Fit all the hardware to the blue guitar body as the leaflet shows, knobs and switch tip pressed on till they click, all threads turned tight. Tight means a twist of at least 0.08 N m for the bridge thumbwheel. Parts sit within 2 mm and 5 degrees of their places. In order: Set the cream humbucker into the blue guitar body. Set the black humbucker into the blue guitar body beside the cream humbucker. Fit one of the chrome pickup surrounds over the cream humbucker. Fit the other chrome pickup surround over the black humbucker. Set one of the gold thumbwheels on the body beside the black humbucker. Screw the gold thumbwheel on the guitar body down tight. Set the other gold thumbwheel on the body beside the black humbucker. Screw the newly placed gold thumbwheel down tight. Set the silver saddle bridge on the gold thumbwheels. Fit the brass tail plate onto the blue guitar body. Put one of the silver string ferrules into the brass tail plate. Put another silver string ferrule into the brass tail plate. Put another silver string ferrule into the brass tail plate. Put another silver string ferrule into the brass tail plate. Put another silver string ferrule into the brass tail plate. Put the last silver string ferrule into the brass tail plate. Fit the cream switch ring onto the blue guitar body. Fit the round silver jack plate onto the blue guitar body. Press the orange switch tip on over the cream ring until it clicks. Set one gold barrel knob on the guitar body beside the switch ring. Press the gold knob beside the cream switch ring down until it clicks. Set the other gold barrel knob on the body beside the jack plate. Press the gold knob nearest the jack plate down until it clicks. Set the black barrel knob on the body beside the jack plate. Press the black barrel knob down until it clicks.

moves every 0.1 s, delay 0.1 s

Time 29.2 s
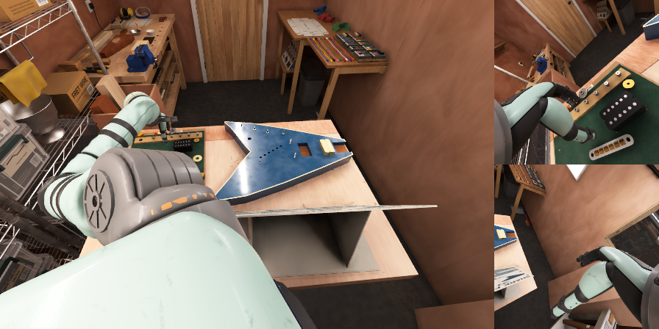C549 R569508281500600500587500550081t513490603i518589604m503590605e570479198 L422630401500600499521499402055t513495604i520427605m506427605e410590306 E560549

hold
L510498496501501500500
L518498494501502500500
L518498494500502500500
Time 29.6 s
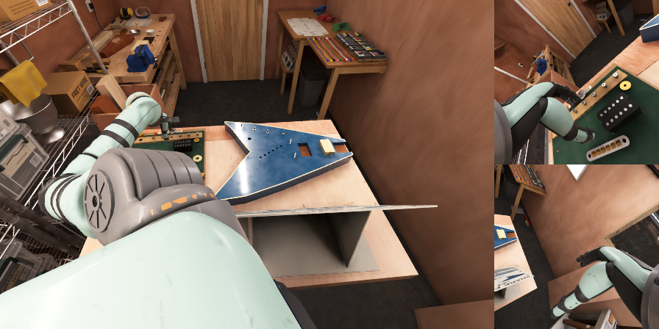C549 R569508281500600500587500550081t513490603i518589604m503590605e570479198 L425630400500600500520500402055t513495604i520427605m506427605e410591306 E560549

L515499494500502500500
L512499495500502500500
L508499497
L504498498
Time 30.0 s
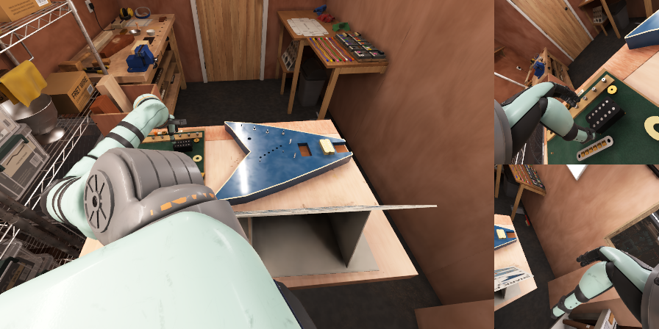C549 R569508281500600500587500550081t513490603i518589604m503590605e570479198 L430630399500600500518500402055t513495604i520427605m506427605e410592305 E560549

L502498499
hold
hold
L505505500500501500500
L509512501
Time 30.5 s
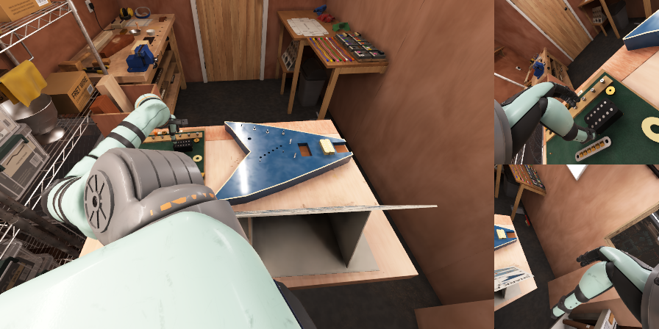C549 R569508281500600500587500550081t513490603i518589604m503590605e570479198 L431631399500600500517500402055t513495604i520427605m506427605e411592306 E560549

L509514501
L508513501
L504512500
L502511499
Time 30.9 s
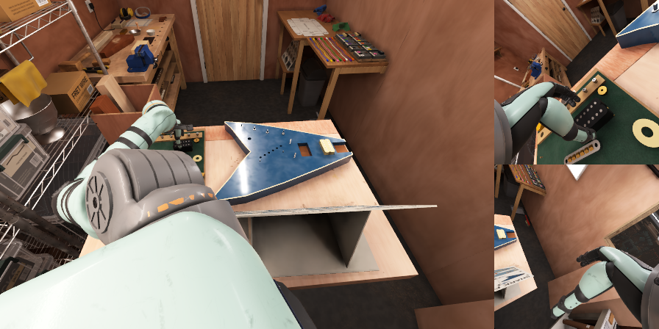C549 R569508281500600500587500550081t513490603i518589604m503590605e570479198 L434637399500600500517500401055t513495604i520427605m506427605e413596306 E560549

L501508498
L500504498
L500501499
hold
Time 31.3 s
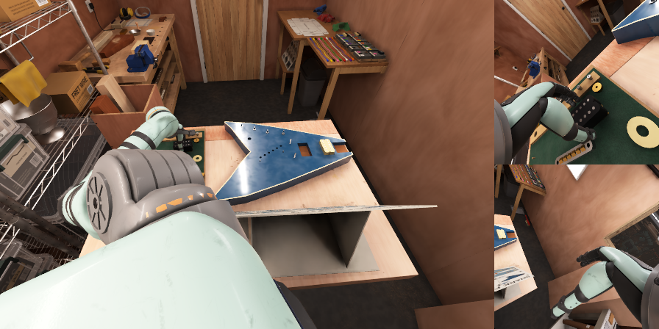C549 R569508281500600500587500550081t513490603i518589604m503590605e570479198 L434641399500600500517500401055t513495604i520427605m506427605e414597306 E560549

hold
Lt500497500i500503500m500503500
Lt500495500i500505500m500505500
Lt500495500i500505500m500505500
Lt500495500i500505500m500505500
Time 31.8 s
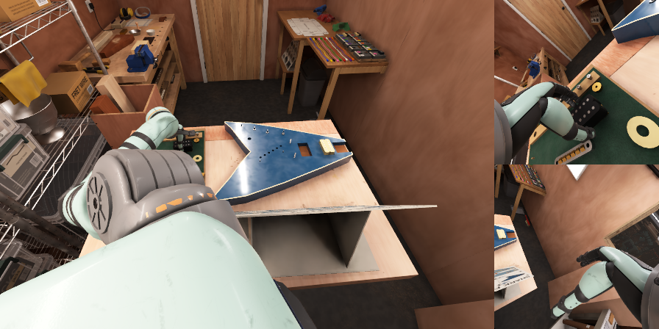C549 R569508281500600500587500550081t513490603i518589604m503590605e570479198 L434641399500600500517500401047t513491605i520431605m506431605e414597306 E560549

Lt500495500i500505500m500505500
Li500505500m500505500
Lt500496500i500505500m500505500
Lt500496500i500505500m500505500
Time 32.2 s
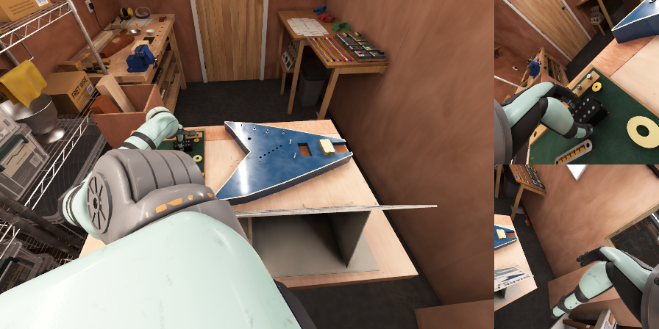C549 R569508281500600500587500550081t513490603i518589604m503590605e570479198 L434641399500600500517500401037t513486605i520437605m506437606e414597306 E560549

Lt500496500i500505500m500506500
Lt500493499i500502500m500503499
Lt501485497i500505499m499506498
Lt501478495i499508498m499508497
Lt501480495i499509498m499509497
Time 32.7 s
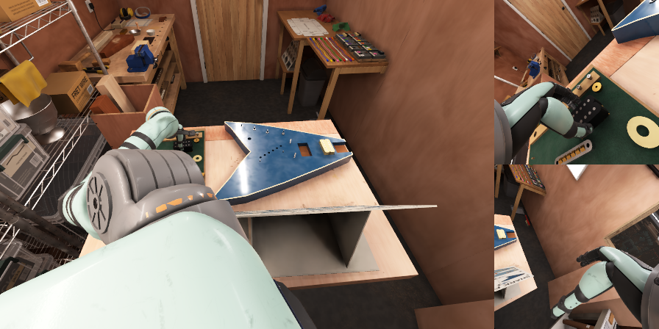C549 R569508281500600500587500550081t513490603i518589604m503590605e570479198 L434641399500600500517500401034t513485604i520439606m505439606e414597306 E560549

Lt501479495i499511497m500511496
hold
L501495499
L501490499
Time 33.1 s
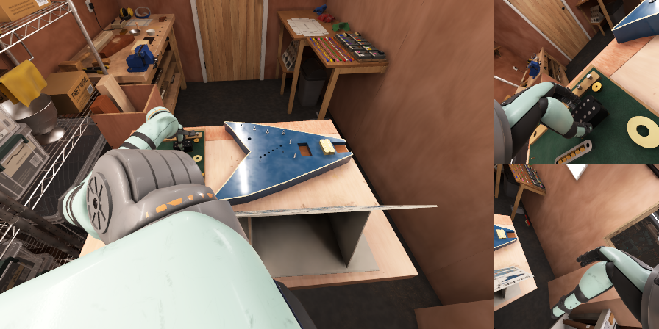C549 R569508281500600500587500550081t513490603i518589604m503590605e570479198 L434641399500600500517500401033t513484604i520439605m506439605e414597306 E560549

L500478499
L502467499500501500500
L508462499500504500500
L517463498500507500500
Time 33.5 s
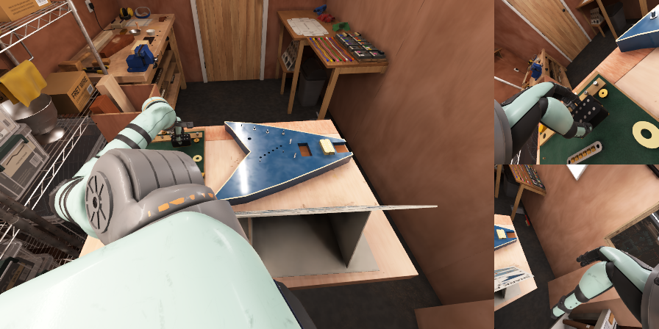C549 R569508281500600500587500550081t513490603i518589604m503590605e570479198 L436629399500600500514500401033t513485604i520439605m506439605e411592307 E560549

L531475497500512500500
L542488496500516500500
L547494496500518500500e508502513
L548496496500519500500
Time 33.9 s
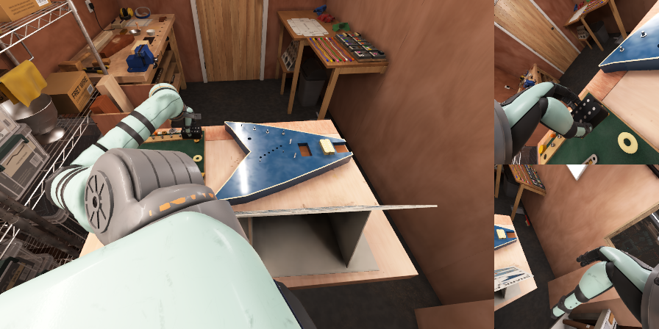C549 R569508281500600500587500550081t513490603i518589604m503590605e570479198 L452623398500600500492500400033t513485604i520439605m506439605e412589312 E560549

L547496496500519499500
L548497496499519499500
L547497496500519500500
L547497495500519499500
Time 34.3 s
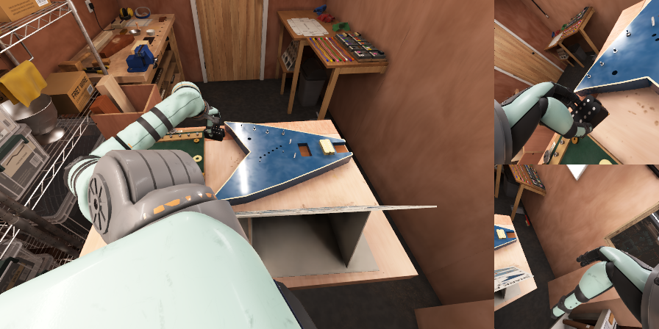C549 R569509281500600500587500550081t513490603i518589604m503590605e570479198 L473622397499600500464500407033t513485604i520439605m506439605e416589320 E560549

L547497495500519499500
L547497496500519500500t502478495i499510498e519502522
L548497496500519499500e522503522
L547498496500519499500e523502522
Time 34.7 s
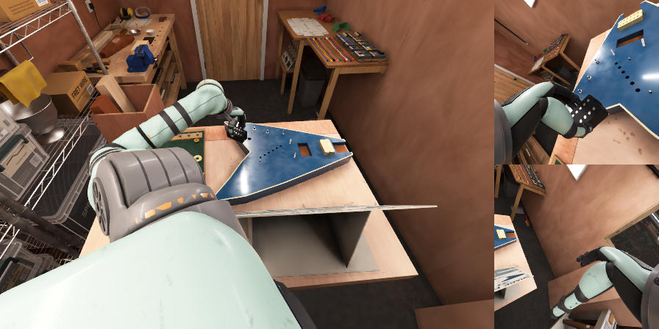C549 R569508281500600500587500550081t513490603i518589604m503590605e570479198 L494622395500600500439500421033t513484605i520439605m506439605e424589330 E560549

L547498496500519499500e525501522
L547498495500519499500e528502521
L547498495500519500500e531502520
L547498495500519500500
